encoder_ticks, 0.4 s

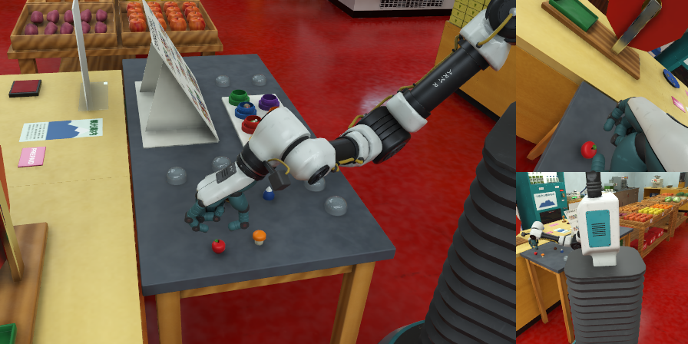R joints 20 31 91 5 -81 44, 509 -487 870, 0 0 -100, 70 -71 0, 20, tips 16 22 106, 17 72 108, 7 43 74, -10 41 66, -21 39 60. Torso joints 341. Base. Camera 1053 -37 1463, -69 -47 -55, -59 81 5
2276,2398,3081,2099,1121,2543,20,16,22,106,17,72,108,7,43,74,-10,41,66,-21,39,60,341,0,0,2048

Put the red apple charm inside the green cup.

2256,2384,3041,2089,1180,2552,20,16,22,106,16,72,108,7,43,75,-10,41,66,-21,39,60,341,0,0,2048
